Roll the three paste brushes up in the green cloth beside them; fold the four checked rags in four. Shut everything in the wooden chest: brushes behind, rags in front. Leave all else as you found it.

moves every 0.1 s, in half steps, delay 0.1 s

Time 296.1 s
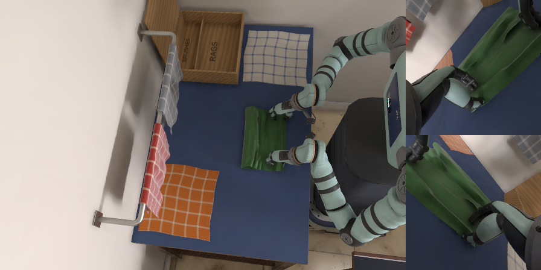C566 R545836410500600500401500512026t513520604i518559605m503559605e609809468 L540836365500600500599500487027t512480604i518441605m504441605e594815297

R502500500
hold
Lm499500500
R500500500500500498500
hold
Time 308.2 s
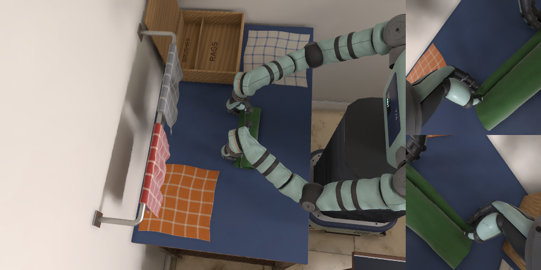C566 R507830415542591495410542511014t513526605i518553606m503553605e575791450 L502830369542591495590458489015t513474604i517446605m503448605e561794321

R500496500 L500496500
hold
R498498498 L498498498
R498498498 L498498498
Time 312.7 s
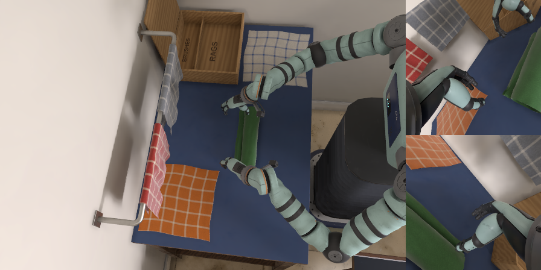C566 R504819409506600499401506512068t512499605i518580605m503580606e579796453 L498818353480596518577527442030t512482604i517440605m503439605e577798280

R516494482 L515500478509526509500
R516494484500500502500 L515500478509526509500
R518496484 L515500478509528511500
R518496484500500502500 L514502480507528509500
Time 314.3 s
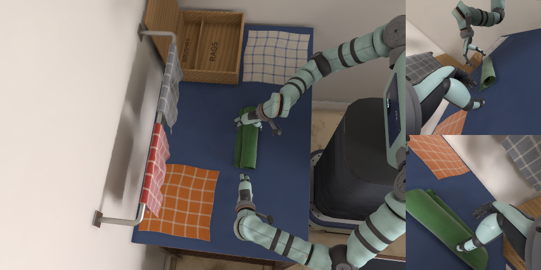C566 R514822394500600500401500512068t512499605i518580605m503580606e583801445 L509827341498588547504547412030t512482604i517440605m503439605e575794276

R505500495 L506504499500512500500
hold
L504496501
hold
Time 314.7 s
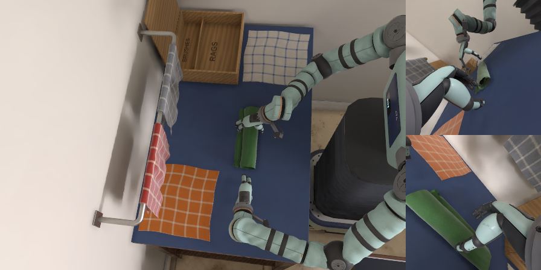C566 R515823392501600500401500512068t512499605i518580605m503580606e583802445 L509828340501588548497548412030t512482604i517440605m503439605e574793277

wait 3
L502498502
L502498504
hold
R502498504 L502496502
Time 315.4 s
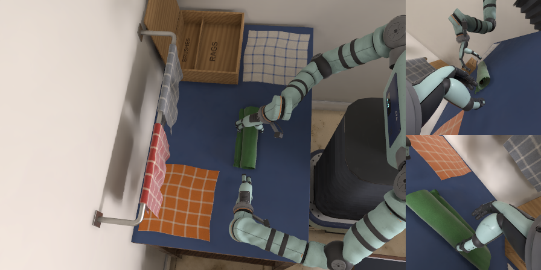C566 R515823392501600500401501512068t512499605i518580605m503580606e583802445 L510828340501588548497548412030t512482604i517440605m503439605e574793277

hold
R502496502
R504496499 L504496499
R508496497 L508496497 B502499500
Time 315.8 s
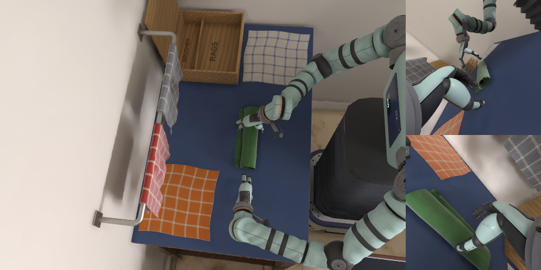C566 R515823393501600500401501512068t512499605i518580605m503580606e583802445 L510828340501588548497548412030t512482604i517440605m503439605e574793277

R511496493 L511496494 B505497500
R513498490 L513498490 B507495500
R515500490 L515498488 B509494499
R520498485 L521496487 B510493499
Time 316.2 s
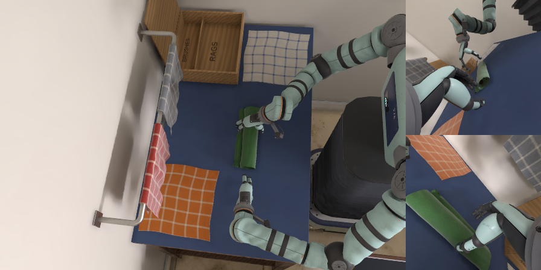C566 R515823393500600500401500512068t512499605i518580605m503580606e582803446 L510828340501588548497548412030t512482604i517440605m503439605e574794277

R522496483 L522496483 B511493500
R524496483 L524496481 B512492500
R524496481 L524498483 B512492499
R522498483 L524498483 B511492499
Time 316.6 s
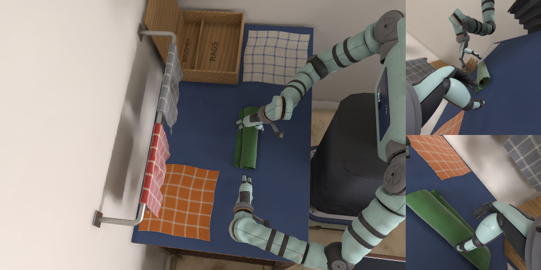C566 R515822393500600500401500513068t512499605i518580605m503580606e580805446 L510828340501588548497548412030t512482604i517440605m503439605e574794277

R522498485 L522496485 B511493500
R520496485 L519496487 B510494500
R515496488 L515498488 B507495500
R511496492 L513498492 B505496500
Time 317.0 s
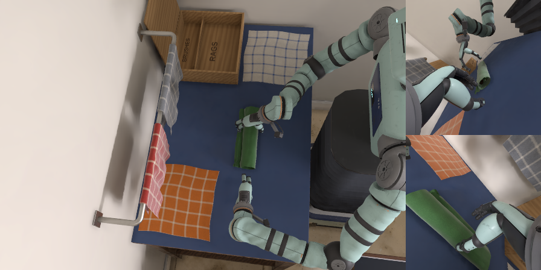C566 R515823393501600500401501513068t512499605i518580605m503580606e578807447 L509828340502588548497548412030t512482604i517440605m503439605e574794277

R510496497500498502500 L510494497 B503498500
hold
R502498502500500500500
hold
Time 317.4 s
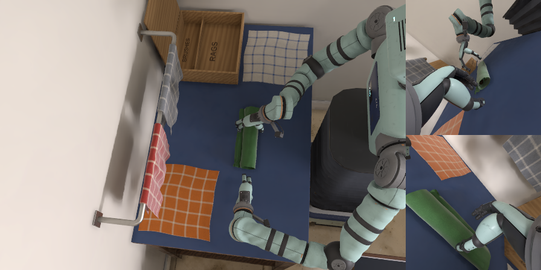C566 R515823393500600500401500512068t512499605i518580605m503580606e577807447 L510828340502588548497548412030t512482604i517440605m503439605e574793277

hold
hold
R502496502 L502494502
R502494502e495508495 Le497504496
Re492522489 Le495512493
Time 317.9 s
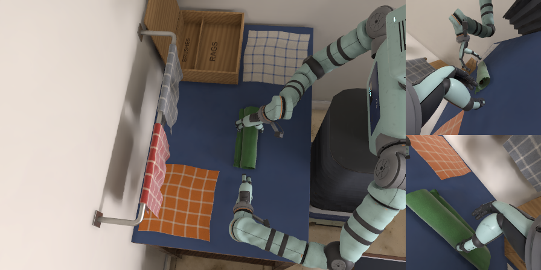C566 R515822393500600500401500512068t512499605i518580605m503580606e577808447 L510827340502588548497548412030t512482604i517440605m503439605e574794276

Re492532485 Le494518489
Re491538479 Le494520485
Re491538477 Le492522485
R502496502e491534479 L502496502e492520489
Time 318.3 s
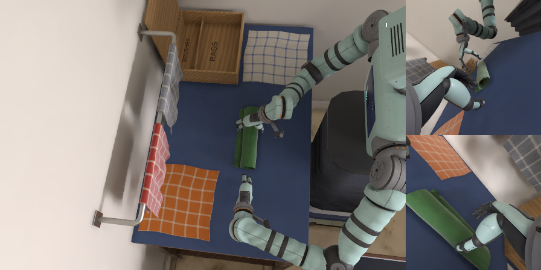C566 R515823393500600500401500512068t512499605i518580605m503580606e576816443 L510828340502588547497547412030t512482604i517440605m503439605e573798273

R502496500e494524483 L502496502e493514493
R502498502e497512490 Le496508499
hold
hold
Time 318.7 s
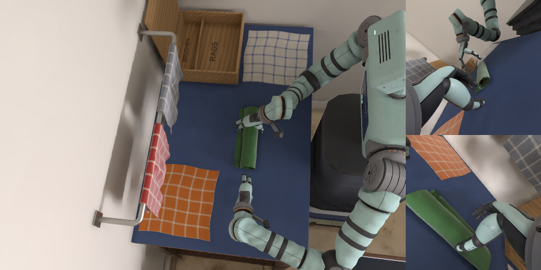C566 R515823393500600500401500512068t512499605i518580605m503580606e575820440 L510828340501588548497548412030t512482604i517440605m503439605e573800272

hold
R502498502
hold
Re483488520
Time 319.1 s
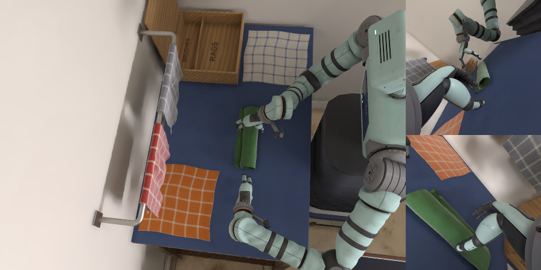C566 R515823393500600500401500512068t512499605i518580605m503580606e575819440 L510828340502588548497548412030t512482604i517440605m503439605e573800272

Re458470550
Re442452566
R502498502e436436569
Re434422565
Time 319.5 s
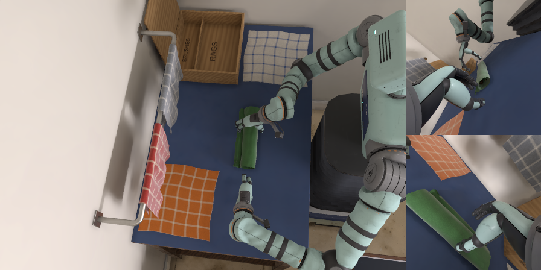C566 R515823392499600500401499512068t512499605i518580605m503580606e564810453 L510828340502588548497548412030t512482604i517440605m503439605e573800272

Re439412556
R503496504e460438534
Re486474514
hold
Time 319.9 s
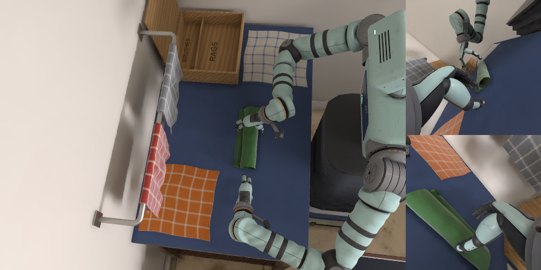C566 R515823393499600500401499512068t512499605i518580605m503580606e556798460 L510828340502588548497548412030t512482604i517440605m503439605e573800272

hold
hold
R502502502
R502508502
R502518502
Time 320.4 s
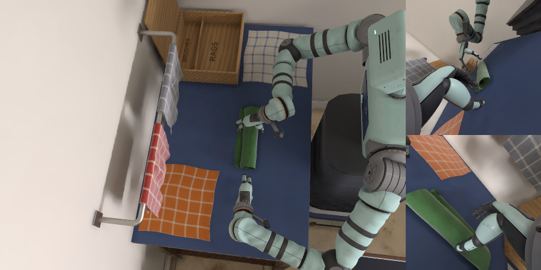C566 R515823393500600500401500512068t512499605i518580605m503580606e556798461 L510828340502588548497548412030t512482604i517440605m503439605e573800272

R504524499
R504526499
R502526502
R502522502
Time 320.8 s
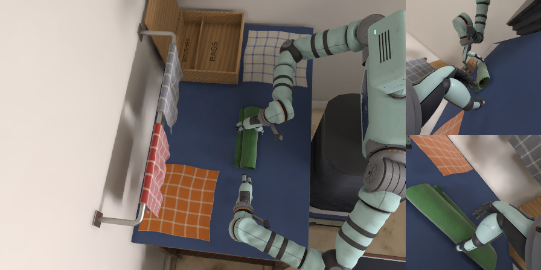C566 R515829392500600500401500512068t512499605i518580605m503580606e558800461 L510828340502588548497548412030t512482604i517440605m503439605e573800272

R502518502
R502514502
R502512502
R502510502
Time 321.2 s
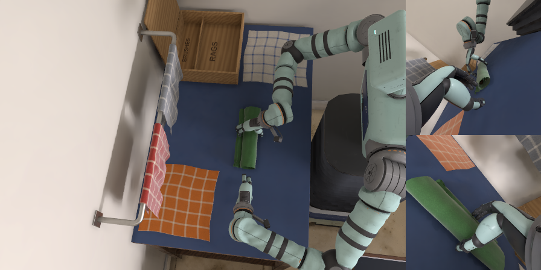C566 R515834393500600500401500512068t512499605i518580605m503580606e559802461 L510828340502588548497548412030t512482604i517440605m503439605e573800272

R502510502
R502506502
R502502502
Rm501500500
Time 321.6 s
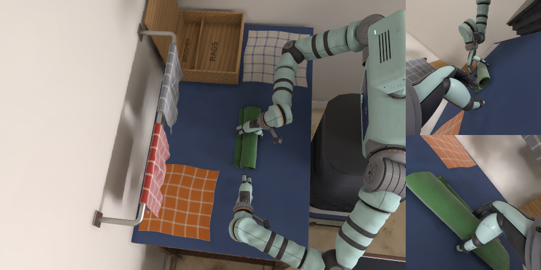C566 R515836393500600500401500512068t512499605i518580605m503580605e560802461 L510828340502588548497548412030t512482604i517440605m503439605e573800272

hold
hold
R504500499500500502500t500504500i500495500m500495500
R504500499501500504500
R504500501501500506500t500504500m500495500
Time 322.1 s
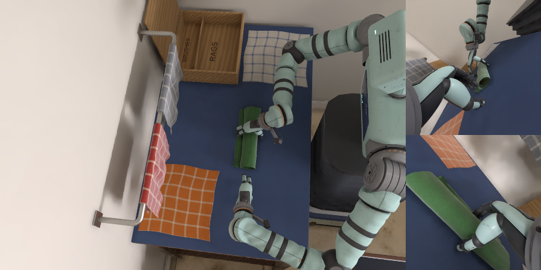C566 R515836392498600501401498512063t512501605i518576605m503577605e560802461 L510828340502588548497548412030t512482604i517440605m503439605e573800272

R504500501501500506500t500504500i500495500m500495500
Rt500505500i500495500m500495500
Ri500495500m500495500
R500502502500500502500t500505500i500495500m500495500
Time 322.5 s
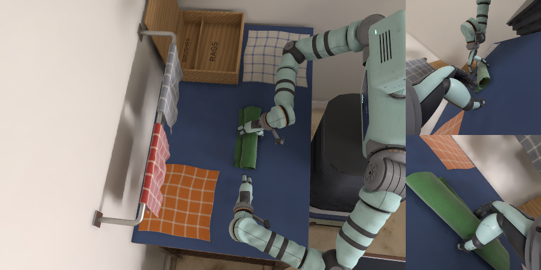C566 R515836392496600501401496512056t512502604i518571605m503571605e560803461 L510828340502588548497548412030t512482604i517440605m503439605e573800272

Rt500506500i500495500m500495500
Ri500495500m500495500
Ri500495500m500495500
Rt501507501i500495500m500495500
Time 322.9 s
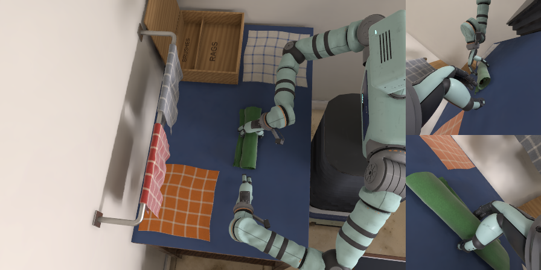C566 R515836392496600501401496512050t512502604i518564605m504564605e560803461 L510828340502588548497548412030t512482604i517440605m503439605e572800272

Ri500495500m500495500
Ri500494500m500495500
Rt500506500i500494500m500495500
Ri500494500m500495500
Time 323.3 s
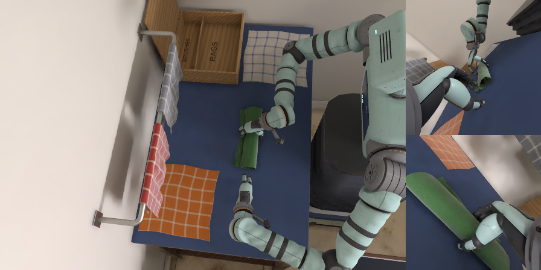C566 R515836392496600501401496512044t512502604i518559606m504559605e560803461 L510828340502588548497548412030t512482604i517440605m503439605e572800272

Ri500494500m500495500
Rt501507500i500494500m500495500
Ri500493500m500495500
Rt501508501i500493500m500495500
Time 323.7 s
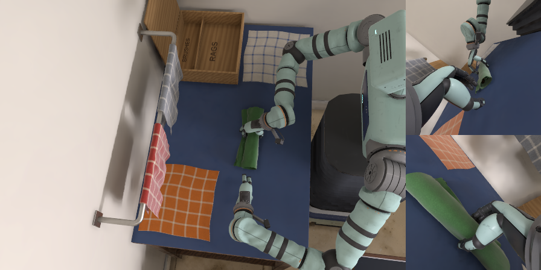C566 R515836392495600501401495512037t512504604i518553606m504554606e560803461 L510828340502588548497548412030t512482604i517440605m503439605e572800272

Rt500508500i500492499m500494500
Rt500503500i500496499m500494500
Rt500502500m500496499
Rt500509500i499491497
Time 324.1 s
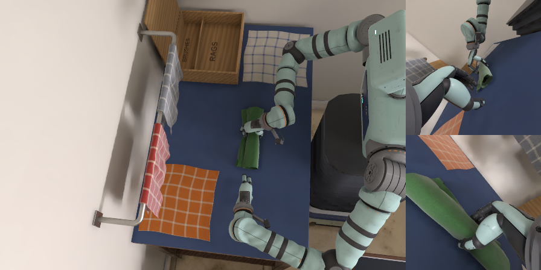C566 R515836393495600501401494512035t512503604i518551606m504551606e560803461 L510828340502588548497548412030t512482604i517440605m503439605e573800272

Rt501517499i499488496m500495497
Rt501522499i499485495m500494497
Rm500494497
hold
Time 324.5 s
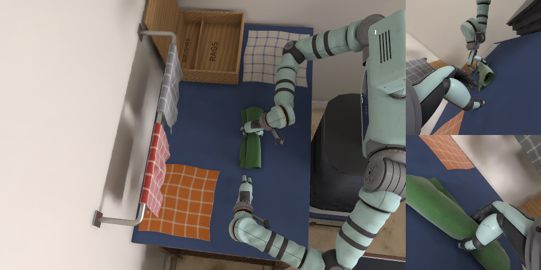C566 R515836392495600501401495512033t512504604i519549606m503551605e560803461 L510828340502588548497548412030t512482604i517440605m503439605e573800272

hold
R502500502
R502498502t502522498
R500494502
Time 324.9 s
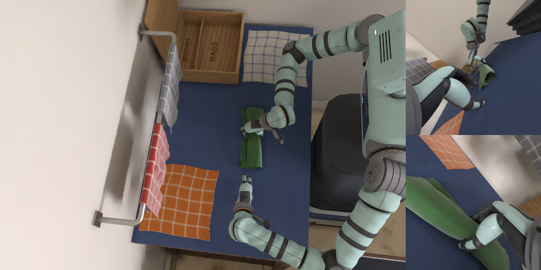C566 R515836392495600501401495512033t512504604i519549606m503550605e560803461 L510828340502588548497548412030t512482604i517440605m503439605e573800272

R502490502
R502486502i498485494m501493497
R502484502t502522498i498484494m501492497
R502484502
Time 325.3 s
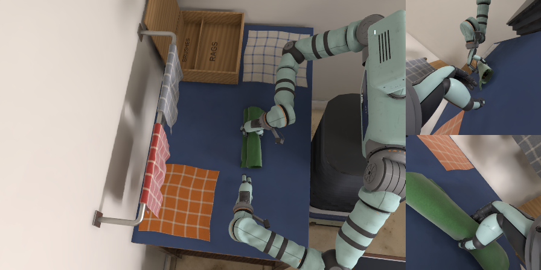C566 R515834393495600501401495512033t511504604i519548606m504551606e560803461 L510828340502588548497548412030t512482604i517440605m503439605e573800272

R502486502m500491497
R502486502e492490501
R502486500
R502488500t505523498
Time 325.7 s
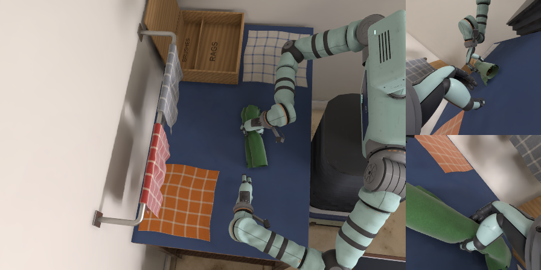C566 R515832393495600501401494512033t508504604i519547606m504551606e559801461 L510828340502588548497548412030t512482604i517440605m503439605e573800272

R502490502
hold
hold
hold
